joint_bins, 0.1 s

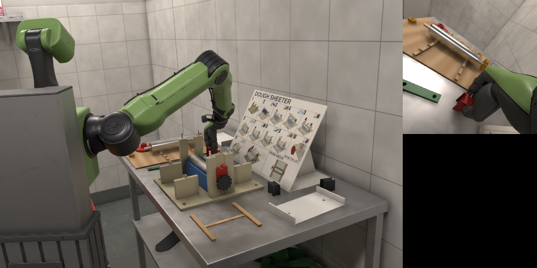R joints -43 131 87 22 113, 562 -406 42, 0 0 -100, 92 40 0, 19, tips 15 31 124, 21 64 125, 4 66 125, -13 60 121. Torso joints 581. Base. Camera -879 -447 533, 96 5 -28, 4 -100 -6

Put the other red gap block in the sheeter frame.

128 128 128 128 128 10 128 128 128 128 128 128 128 128 128 128 128 128 128 128 128 128
